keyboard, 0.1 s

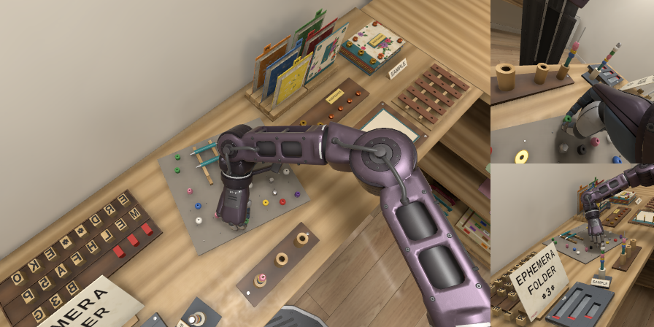R 19 700 190, 20 98 -6, -30 0 -95, 3, tips 12 26 104, 13 47 106, 6 37 59, -8 34 53, -18 33 48. Camera 737, 3 90 43, 100 -3 0

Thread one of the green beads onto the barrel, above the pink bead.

> r21 s16 x3 ring -1 0 -1
